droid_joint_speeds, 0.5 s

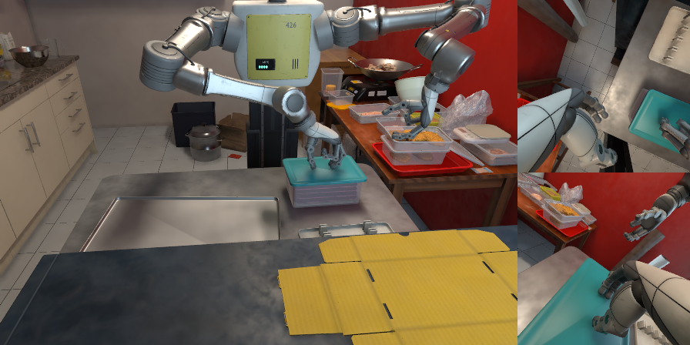R joints 79 34 -93 119 64 -36 16, 465 106 107, 0 1 -100, -5 100 1, 40, tips 14 22 134, 26 78 135, 7 79 135, -11 44 71. L joints 61 92 -64 126 117 -77 108, 431 312 216, -45 -74 -50, -15 -49 86, 59, tips 12 -13 134, 26 -88 136, 7 -88 135, -11 -44 71. Torso joints 845. Base. Camera 1420 -132 614, -87 4 -48, 5 100 -1

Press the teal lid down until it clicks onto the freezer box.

[-0.03, -0.02, -0.01, -0.03, -0.01, 0.01, -0.02, 0.64, 0.000, 0.002, -0.001, 0.000, -0.003, -0.001, 0.000, -0.002, 0.000, 0.000, 0.000, 0.000, 0.00, -0.01, 0.00, -0.01, 0.00, -0.01, 0.00, 0.43, 0.000, 0.000, 0.000, 0.000, 0.000, 0.000, 0.000, 0.000, 0.000, 0.000, 0.000, 0.000, -0.001, 0.000, 0.000, 0.000]
